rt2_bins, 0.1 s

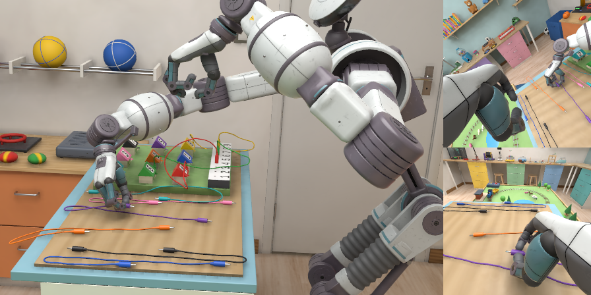R 726 273 36, -47 8 -88, 18 98 -1, 0, tips 24 44 133, 28 71 136, 9 56 80. L 520 450 405, 0 0 -100, -100 1 0, 8, tips 24 -39 133, 26 -79 135, 9 -54 93. Base. Camera 319 1790 688, 9 -96 -28, -99 -10 5

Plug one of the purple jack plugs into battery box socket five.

0 125 120 141 128 121 118 255 128 128 128 128 128 128 128 128 128 128 128 128 128 128 128 239 128 128 128 128 128 128 128 128 128 128 128 128
